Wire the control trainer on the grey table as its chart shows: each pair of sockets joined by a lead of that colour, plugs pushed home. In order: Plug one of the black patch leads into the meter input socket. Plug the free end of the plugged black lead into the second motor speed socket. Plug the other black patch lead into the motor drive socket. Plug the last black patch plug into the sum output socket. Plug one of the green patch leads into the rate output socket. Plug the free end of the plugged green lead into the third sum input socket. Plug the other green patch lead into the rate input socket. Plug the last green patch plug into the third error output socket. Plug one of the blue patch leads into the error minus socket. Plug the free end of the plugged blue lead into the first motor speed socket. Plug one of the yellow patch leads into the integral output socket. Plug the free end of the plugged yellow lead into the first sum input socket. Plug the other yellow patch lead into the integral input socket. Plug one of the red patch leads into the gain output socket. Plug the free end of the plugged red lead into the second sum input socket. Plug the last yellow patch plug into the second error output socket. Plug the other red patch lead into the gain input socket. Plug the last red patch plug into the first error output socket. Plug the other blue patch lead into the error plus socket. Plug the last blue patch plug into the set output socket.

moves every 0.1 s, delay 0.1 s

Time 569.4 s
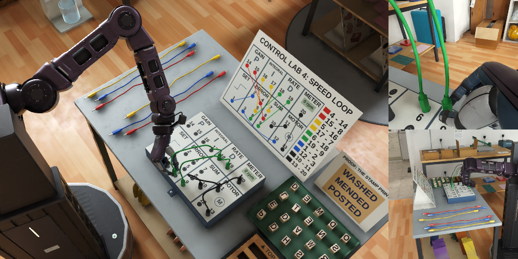C557 R484769391551573454433500426001t514531604i513551605m505537555r492535549l482534544e449694471

Rt500511496i502488496r500501499
R500500500502500502500t501522490i504477490
R501501500506500506500t504534480i507467480
R502501500509500510500t504536478i507465477
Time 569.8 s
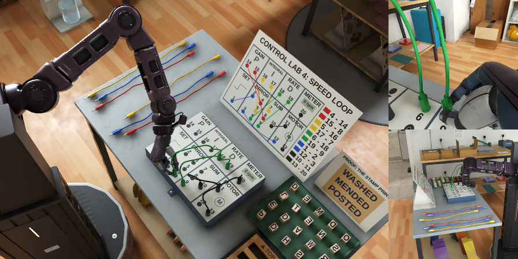C557 R484769392549575455433500426000t513531604i514550605m505538554r492536548l482534544e449693471

R502501499511500512500t505534480i507467479r500500499l500501499
R502504500509500510500t505535478i508465476m500500499
R502507502506499507500
R502509503
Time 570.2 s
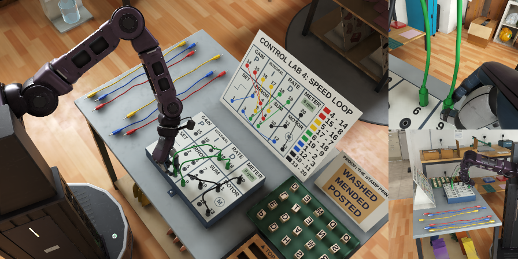C557 R484770391537586466433500426000t513532604i513550605m505538553r492536547l482535543e454685461

R501511504i508465477
R502512504501500500500
R502511503
R501509503501500500500t504531480i508463476
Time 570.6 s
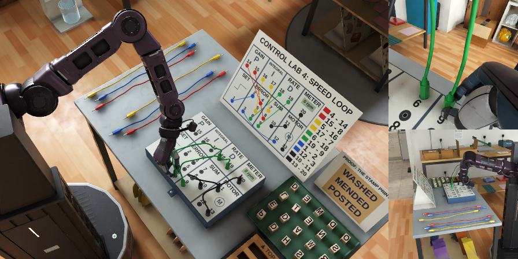C557 R485773392536587467433500426000t514535603i513552605m505538553r492536547l482535543e455687460

hold
hold
Rt503530482
R501506502t501523487i505469484
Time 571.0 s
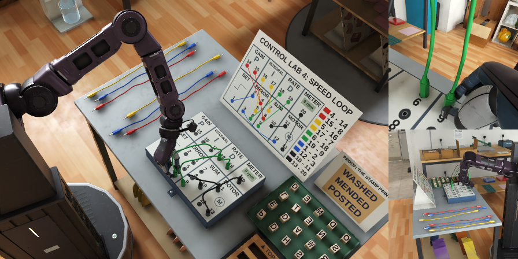C557 R485773392536587467433500426000t515535603i514553605m505538553r492536547l482535543e455687460

R499503500t500508497i501488497
R497500498t500499500i500501500
R497500498t500497500i500503500
Rt500496500i500505500
Rt499491500i500506500m500499504r500500501l501498502
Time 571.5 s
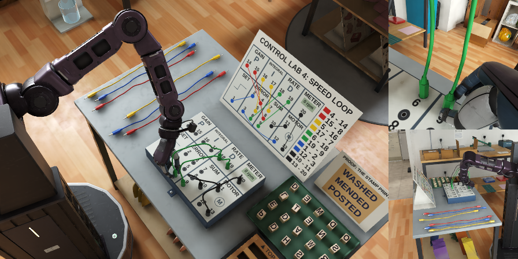C557 R484773392536587468433501426002t515532603i514554605m505538553r492536547l482535543e455687460

Rt498489501i499507500m500500505r500498505l500499502
Rt498493501i498507500m500500505r500499504l500499505
R497495501m500500505l500499503
R495487504501501500500i499499501m500499505r500499505l501499505
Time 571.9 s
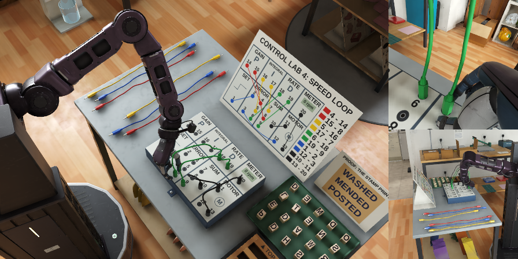C557 R484773392536587468433501426014t513522604i513560605m505537557r492534551l482534545e455687460

R494475511505505500500t500508499i501493500m500499503r500499503l501499503e489475498
R494465521511510500500t502519495i503481496m500500499r500500501l501500500e483461492
R499464534517515500500t500503500i501495499m500500501r500500501l500500501
R507470546522520499500t499492502i499504501l500500501
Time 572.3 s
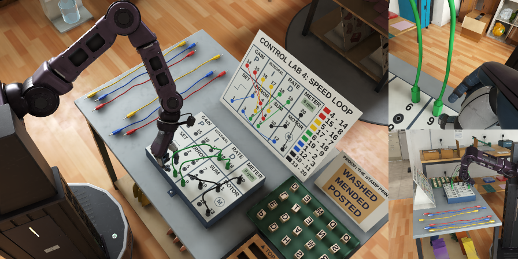C557 R482764396535589472428506431003t513530603i513554604m506536561r492534554l482533549e450676459

R513479554525522499500l500500501
R518488559526522498500i499504501
R517494559526522498500
R515496557525522499500
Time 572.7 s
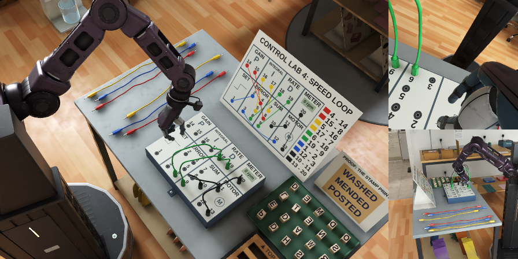C557 R488755421532595496411529465012t512522605i513557605m506536563r492534555l482533550e447663448

R512497555525521500500
R509498552525521501500
R507499551525522501500
R506499550525522501500
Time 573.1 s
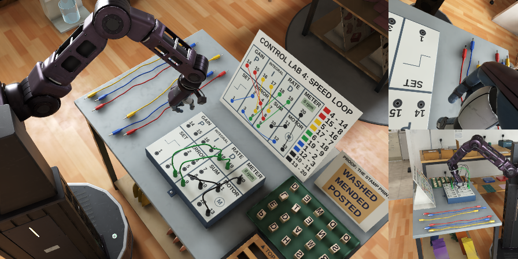C557 R494754441534593516406534500013t512522605i513557605m506536563r492534555l482533550e449663442

R507500552525522501500
R508502554525522500500e511507484
R511506557525522500500e514513486
R514509560525522499500e518520487
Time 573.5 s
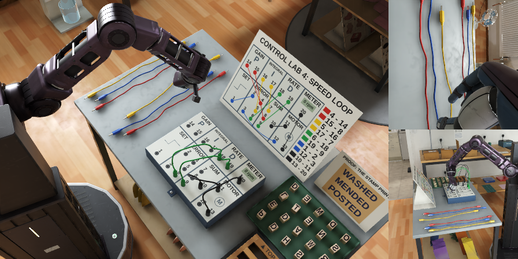C557 R498754463542584535412527540013t512522605i513557605m506536563r492534555l482533550e453664434

R518514560523520499500
R520520558520518499500
R519527552515514499500
R516533541510509499500
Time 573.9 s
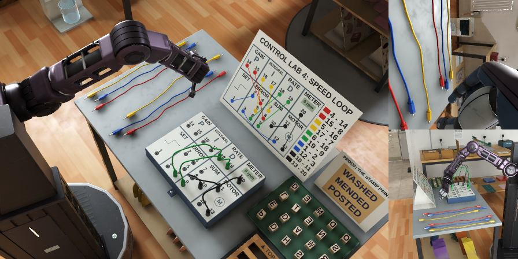C557 R506759487554570546428510569013t512522605i513557605m506536563r492534555l482533550e461675431

R511533528506505499500
R505526516
R501515508
R499506503
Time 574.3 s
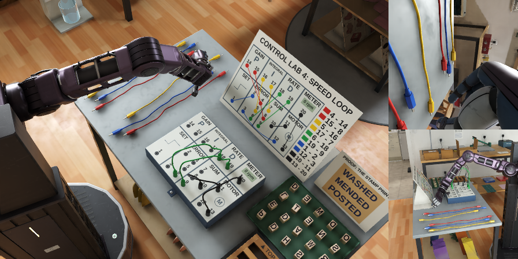C557 R512771499559566547434504575013t512522605i513557605m506536563r492534555l482533550e467691435

hold
hold
R499507502501500499500t500502500i500499500
R500514504503500497500t500501500
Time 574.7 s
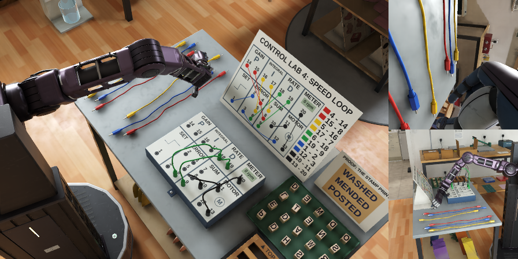C557 R513773500559565547435504576013t512522605i513557605m506536563r492534555l482533550e467692435

R502523505504500495500i500499500
R502528505505500495500i500499500
R501526503504500496500
R499521502502500497500
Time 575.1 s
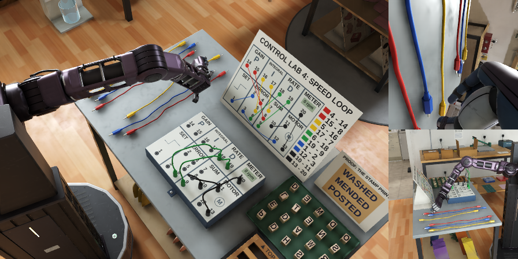C557 R514781502562560551435503576011t512523605i513556605m506536563r492534555l482533550e468701438

R499513501
R498507500
hold
hold
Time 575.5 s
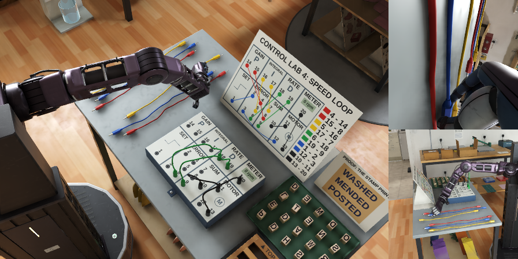C557 R514787502564557552435504576011t512523605i512556605m506536563r492534555l482533550e468706441

hold
Rt501506500i501494500
R499501500
Rt500506500i501494500
Rt500506499i501492499
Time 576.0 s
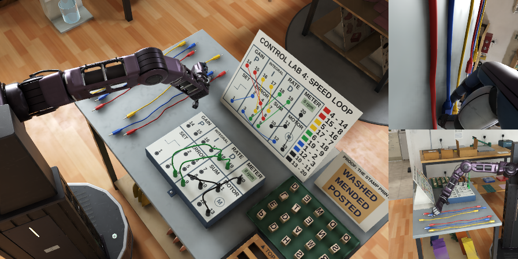C557 R514787502564557552435503576006t513527605i512555606m506536563r492534555l482533550e468707441

Rt499506499i501491499
Rt500502499i501494498
Rt501507498i502489497m500500499r500500499l500500499
Rt502512496i503484494m500500497r500500497l500500498
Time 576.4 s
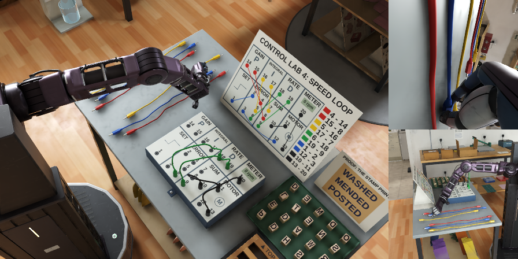C557 R514787502564557552435503576003t512530605i512553607m506536563r492534555l482533550e468707441

Rt501514495i503483494l501500498
Ri503483494m500500497r500500497l501500498
Rm500500497l501500498
Rr500500498l500500498
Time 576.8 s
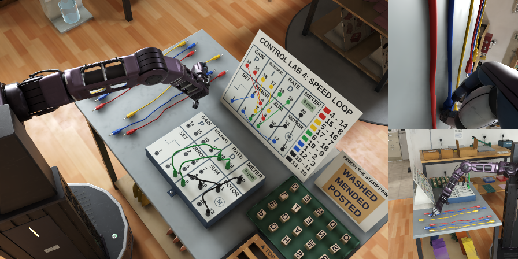C557 R514787502564557552435503576000t513531604i513552606m506537558r492534552l483533547e468707441

Rm500500497r500500498l500500498
hold
R499499499m500500497r500500498l500500498
R499495499499499500500
R498488497498498500500
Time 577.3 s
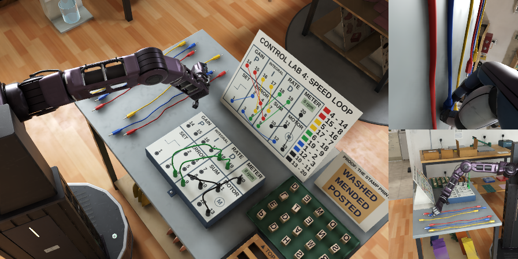C557 R514787502563557552435504576000t513531604i513551606m506537555r492533549l482533545e468706441

R496480493496497500500t501509497i502488496m500501498r499501499l500501499
R493474489493495500500t500506499i501492498m500501499
R492469486490493501500t500506498m500501500r500502500l500501500
R490466482488491501500t500509497i501491497m500500501l500501500
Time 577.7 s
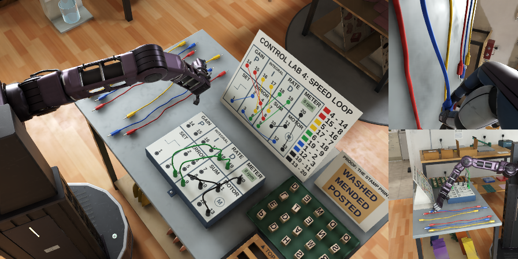C557 R512779499561561551431509571002t513529605i513551606m506538553r491534548l482534544e468699437

R488463477485488501500t501511497i502490497r500501500
R486463473483486501500t501512496i502488496r499501499
R485465469480485501500t501513496i502487496m500500499l500501499
R485470467479485501500t501514495i502486495
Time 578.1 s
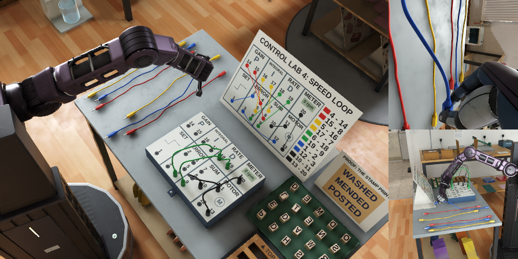C557 R506763487550574545418524552001t513530605i513550606m506537554r491536548l482535543e461677436

R485476466478484501500i503485495
R486482466479484501500
R487486466479485500500r500500499
R488489466479485500500
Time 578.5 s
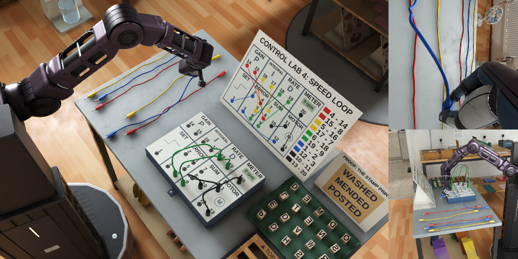C557 R501756475542584534410534528001t514530605i515550606m506538553r491536547l482535543e455669441

R489493466479485499500e486494520
R490496466480485499500
R490498466480485498500
R490499466480485498500
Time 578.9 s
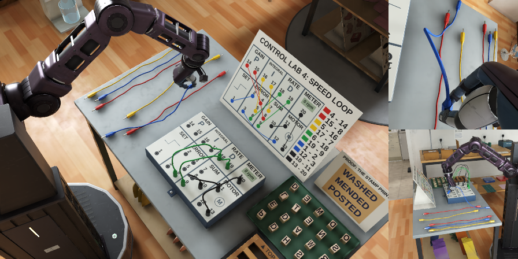C557 R497753460538591517408539498001t514530605i515550606m506537553r491536547l482535543e449665448

R489501464480485498500
R489501462480485498500
R489501459480485499500
R488501456480485500500
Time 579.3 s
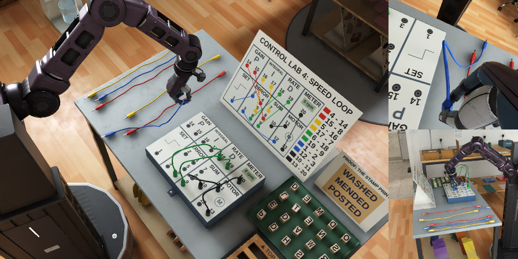C557 R492754443539592498414535464001t514530605i515550606m506537553r491536547l482535543e443664456

R486501453479486500500
R485502451479486501500t502515494
R484504451480487501500
R484506451481488501500
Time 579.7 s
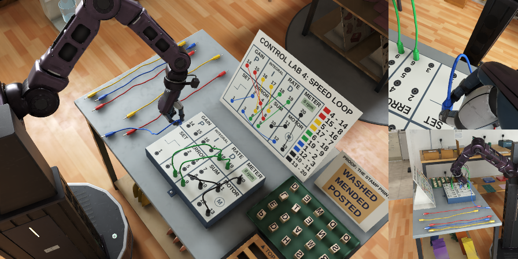C557 R487754425539590482422522442001t514531604i515550606m506537553r491536547l482535543e440665460

R484507454483490501500t501514495i501485494
R486509460485492501500
R488511467488494501500
R490511473491496501500
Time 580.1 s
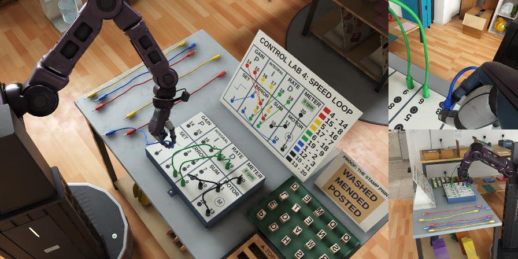C557 R481758407541585468431507428001t515531604i513550606m506537553r491536547l482535543e440671467

R492511480494498500500
R494510486497499500500t500512496i502488496
R496508492t499507498i501492498
R498506497i501494498m500500501r500500501l500499501
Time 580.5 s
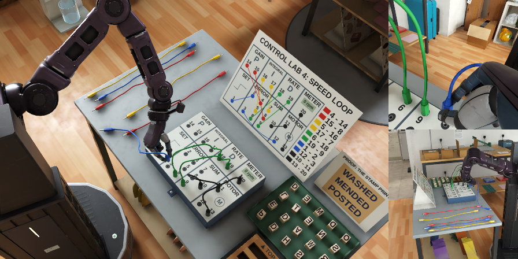C557 R478762400542583463433501426001t515530605i513550606m506537553r491536547l482535543e444679469

R498504499
R498503499i501493498m500500502r500500502
Rl501500501
hold
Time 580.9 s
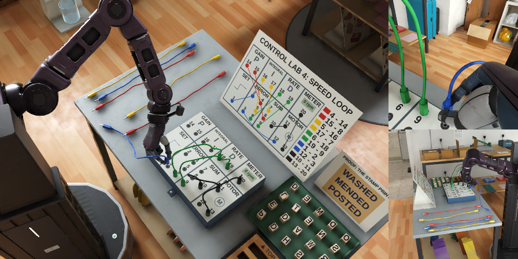C557 R478764399541583463433501426002t515530605i513551606m506537554r491536548l481534544e445680469

hold
hold
hold
hold
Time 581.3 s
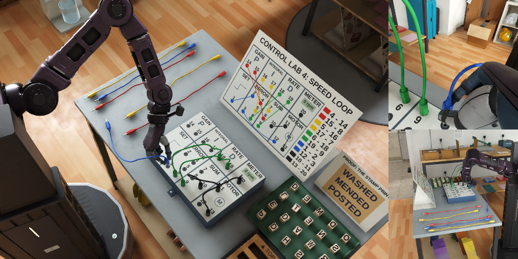C557 R478764399541583463433501426002t515530605i513551606m506537555r491536549l482535544e445681469

R500500501499500501500
R500501501498500502500t498507498r500499500
R499503501497500503500
R499505500497500504500
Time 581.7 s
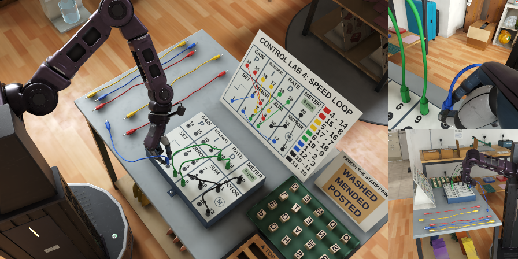C557 R478765399540583462433498426002t514530605i513551606m506537555r491535549l482535544e445681469

R499505500
R499505500
R499505500
R499504500
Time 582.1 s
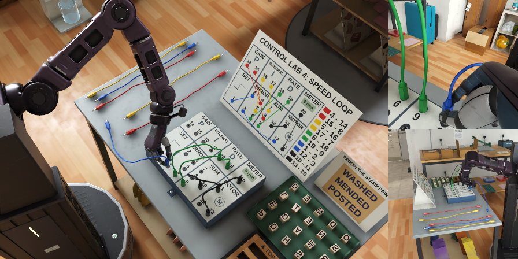C557 R478767399537584460433494426002t513530605i513551606m506537555r491535549l482535544e446684470

R499503500
Ri501491497
Rt500509497i501490497
Rt500510496i502489496m500500499r500501499l500500499
